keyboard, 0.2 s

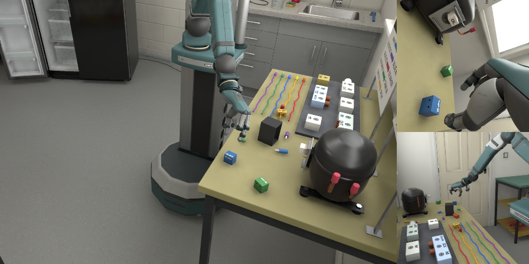R 141 547 793, -21 88 -42, 54 -25 -80, 34, tips 15 13 124, 15 80 125, 6 43 74. Base. Camera 643, 3 57 82, 100 -5 0

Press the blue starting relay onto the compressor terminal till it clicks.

> d4 f9 k1 q7 j9
